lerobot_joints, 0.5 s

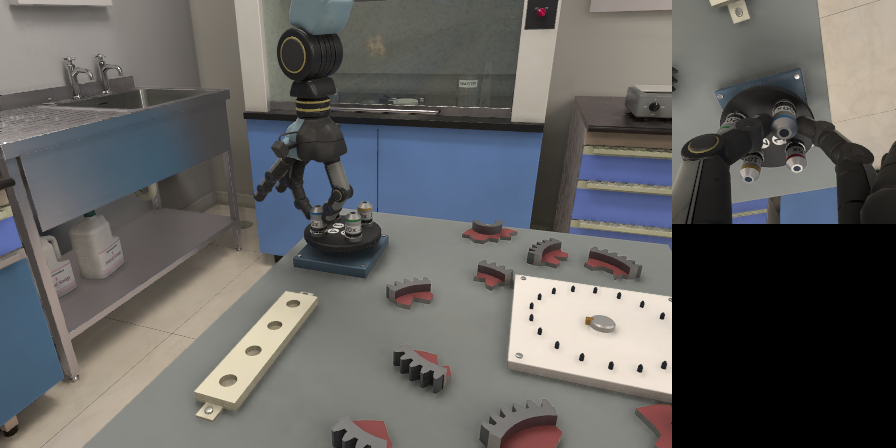R joints 19 64 -3 94 6 22 0, 695 -243 105, 0 -1 -100, 90 -43 0, 21, tips 0 -23 175, 30 126 156, 0 21 177, -30 126 155. Torso joints 901. Camera 463 552 428, 22 -89 -39, -97 -23 -3
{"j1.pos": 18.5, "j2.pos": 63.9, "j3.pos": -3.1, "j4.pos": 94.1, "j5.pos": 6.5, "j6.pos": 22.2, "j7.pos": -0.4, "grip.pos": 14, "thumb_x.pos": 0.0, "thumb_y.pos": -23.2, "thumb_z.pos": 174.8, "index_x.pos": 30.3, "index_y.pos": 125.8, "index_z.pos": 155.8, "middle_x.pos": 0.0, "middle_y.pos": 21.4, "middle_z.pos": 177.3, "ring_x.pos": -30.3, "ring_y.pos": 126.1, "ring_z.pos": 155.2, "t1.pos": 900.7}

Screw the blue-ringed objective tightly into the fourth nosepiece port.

{"j1.pos": 9.7, "j2.pos": 65.1, "j3.pos": -14.8, "j4.pos": 94.3, "j5.pos": 31.8, "j6.pos": 24.6, "j7.pos": 42.8, "grip.pos": 4, "thumb_x.pos": 0.0, "thumb_y.pos": 5.5, "thumb_z.pos": 162.0, "index_x.pos": 30.3, "index_y.pos": 125.5, "index_z.pos": 156.1, "middle_x.pos": 0.0, "middle_y.pos": -21.6, "middle_z.pos": 153.4, "ring_x.pos": -30.3, "ring_y.pos": 125.8, "ring_z.pos": 155.8, "t1.pos": 900.7}
